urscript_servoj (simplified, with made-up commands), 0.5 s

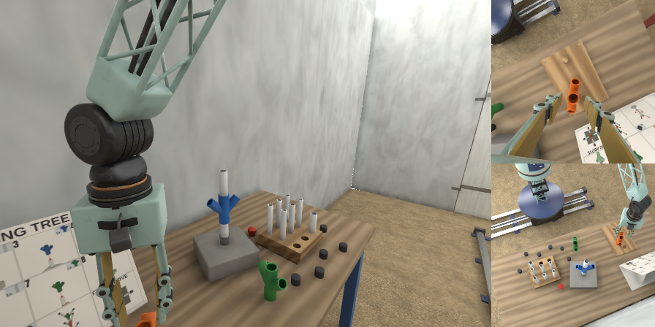R joints -24 64 78 -1 38 59, 878 370 151, 0 -1 -100, 57 82 -1, 60. Torso joints 157. Camera 511 494 534, 63 -73 -27, -75 -66 1
servoj([-0.4136, 1.1117, 1.3689, -0.0092, 0.6638, 1.0297])
rq_move(168)
set_torso([0.157])

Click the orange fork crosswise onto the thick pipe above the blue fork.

servoj([-0.4132, 1.1474, 1.3579, -0.0079, 0.6380, 1.0283])
